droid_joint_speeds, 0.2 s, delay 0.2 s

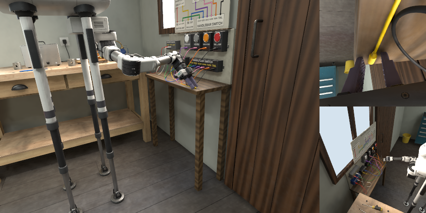R joints 94 78 -94 118 36 -95 94, 642 -374 776, 21 -63 -75, 95 31 1, 28. Torso joints 536. Base. Camera -112 -1271 1061, 46 82 -33, 86 -50 -5

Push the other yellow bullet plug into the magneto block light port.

[0.00, 0.00, 0.00, 0.00, 0.00, 0.00, 0.00, 1.00, 0.000, 0.000, 0.000, 0.00]
